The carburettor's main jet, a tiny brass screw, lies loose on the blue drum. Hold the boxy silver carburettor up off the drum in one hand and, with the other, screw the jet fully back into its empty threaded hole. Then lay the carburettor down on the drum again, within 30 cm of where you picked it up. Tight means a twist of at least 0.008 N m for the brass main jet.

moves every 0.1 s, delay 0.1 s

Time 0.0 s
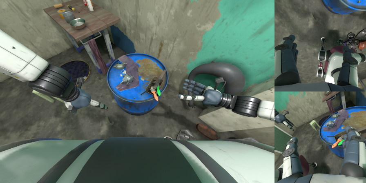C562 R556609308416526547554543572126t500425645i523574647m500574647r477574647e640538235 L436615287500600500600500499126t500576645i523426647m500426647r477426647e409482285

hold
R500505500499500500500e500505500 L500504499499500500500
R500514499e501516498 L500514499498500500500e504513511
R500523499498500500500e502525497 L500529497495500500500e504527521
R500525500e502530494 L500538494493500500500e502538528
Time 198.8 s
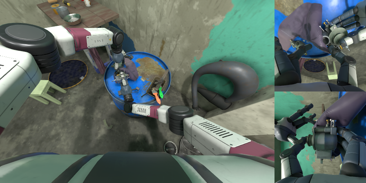C562 R468642354472485595496599515079t500452645i523549646m500549646r477548647e540602269 L466632368498600503462502408045t500532645i523397629m500469646r477400632e426545304

hold
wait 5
L500499500
L499497500501500499500
L499497500
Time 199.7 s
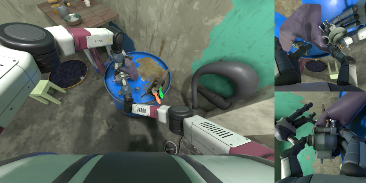C562 R468642354472485595496599515079t500452645i523549646m500549646r477548647e540602269 L466631368498600503461502408045t500532645i523397629m500469646r477400632e425545304

L499496501500497499500
L495492502500480499500
L490489502501462499500
L486491500501454498500
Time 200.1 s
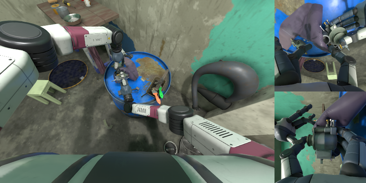C562 R468642353472484595496599515079t500452645i523549646m500549646r477548647e540602269 L464629368499600503481503402045t500532645i523397629m500469646r477400632e423543304

L487497498501452498500
L487500496501452498500
L488500494501452499500
L489499492501452499500
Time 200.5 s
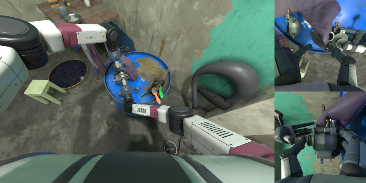C562 R468642353472484595496599515079t500452645i523549646m500549646r477548647e540602269 L459628367499600504549504413045t500532645i523397629m500469646r477400632e417540303

L491499490501452498500
L493500488500451498500
L495500487500451498500
L498500487500452498500
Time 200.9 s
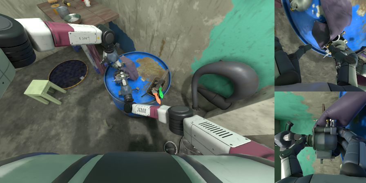C562 R468642353472484595496599515079t500452645i523549646m500549646r477548647e540602269 L455628363498600504595503467045t500532645i523397629m500469646r477400632e412537302

L500500487501452498500
L502500487501452499500
L504500487500452499500e500490500
L507500488500451498500
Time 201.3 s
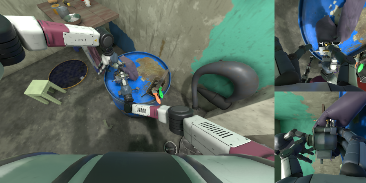C562 R468642353472484595496599515079t500452645i523549646m500549646r477548647e540602269 L455628357498600504593501537045t500532645i523397629m500469646r477400632e409534301

L508500490501454498500
L505500494500472499500
L502500498500490500500
hold
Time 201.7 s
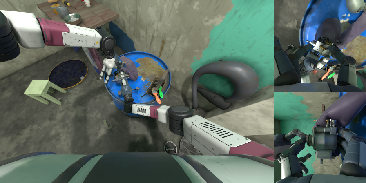C562 R468642353472484595496599515079t500452645i523549646m500549646r477548647e540602269 L458628354498600503562499579045t500532645i523397629m500469646r477400632e410532302

hold
hold
hold
Rr500481498
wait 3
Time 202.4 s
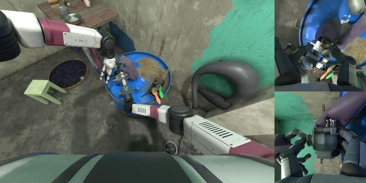C562 R468642353472484595496599515079t500451645i523549646m500548646r477548646e540602269 L458628354498600503561499579045t500532645i523397629m500469646r477400632e410532302

hold
hold
hold
hold
hold
hold
hold
hold
Rr500481499
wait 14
L501503501
L502507502500500499500
L502508502
L500506500
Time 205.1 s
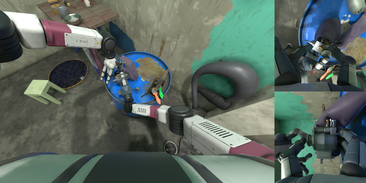C562 R468642353472484595496599515079t500451645i523549646m500548646r477548646e540602269 L458630355498600503561498579045t500532645i523397629m500469646r477400632e411534302

hold
L500500500
hold
hold
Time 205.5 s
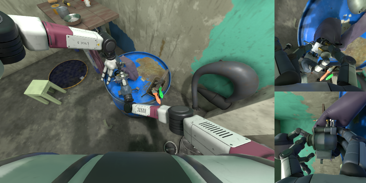C562 R468642353472484595496599515079t500451645i523549646m500548646r477548646e540602269 L458631355499600503561498579045t500532645i523397629m500469646r477400632e411534302

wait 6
L500501500
L500502500
L500503500
L500503500
L500503499
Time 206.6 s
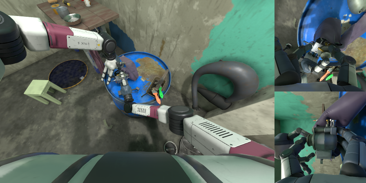C562 R468642353472485595496599515079t500452645i523549646m500549646r477548646e540602269 L458632355499600503561498579045t500532645i523397629m500469646r477400632e411535302

L499503500500502500500
L498502501500508500500
L497502502499514501500t500501500
L497502502499516501500
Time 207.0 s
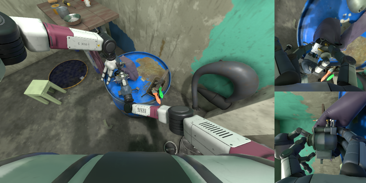C562 R468642353472485595496599515079t500452645i523549646m500549646r477548646e540602269 L458632355499600504567498574044t500531645i523397629m500469646r477400632e411535302

L497503502499517501500
L496503502499518501500
L497502502500518501500t500502501
L497502502500517501500
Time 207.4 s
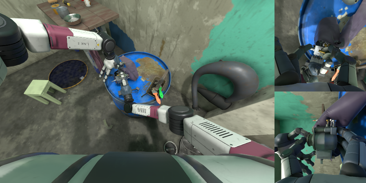C562 R468642353472485595496599515079t500452645i523549646m500549646r477548646e540602269 L457632357499600503584499554044t500532644i523397629m500469646r477400632e411536302

L498503503499517501500
L498503503499517501500
L498503503499517502500
L498502503500517502500t500502501
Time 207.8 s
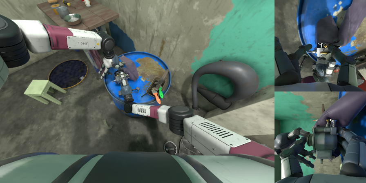C562 R468642353472485595496599515079t500452645i523549646m500549646r477548646e540602269 L456632358499600504595499532044t500532645i523397629m500469646r477400632e411538302

Rm500479499 L499503503500518501500
L499503503499518501500
L499503503499517502500
L500503503499517502500
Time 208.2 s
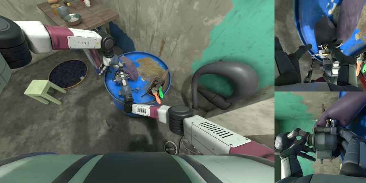C562 R468642353472485595496599515079t500452645i523549646m500549646r477549646e540602269 L455632360499600503600501507045t500532645i523397629m500469646r477400632e412539302

Rt500527496 L500503503500518501500
Rr500480499 L500503503500518501500t500502501
L500503503500517502500
L501503503499517502500
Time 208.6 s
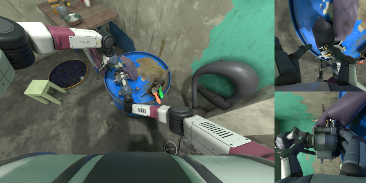C562 R468642353472485595496599515079t500452645i523549646m500549646r477549646e540602269 L455632362499600504598501482045t500532645i523397629m500469646r477400632e413540302

L501503503499518501500
L502503502500518501500
L502503502500517502500
L502503503500517502500
